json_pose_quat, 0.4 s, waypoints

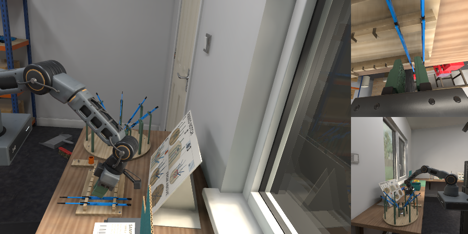R 499 -251 55, -43 4 -90, -9 -100 0, 20. Base. Camera 528 -1009 664, 24 89 -38, 97 -21 13
{"arm": {"position": [0.499, -0.251, 0.055], "rotation": [0.009, -0.974, 0.044, 0.222], "gripper": 0.020}, "base": [0.000, 0.000, 0.000]}

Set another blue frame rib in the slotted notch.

{"arm": {"position": [0.500, -0.250, 0.022], "rotation": [0.009, -0.974, 0.045, 0.222]}}
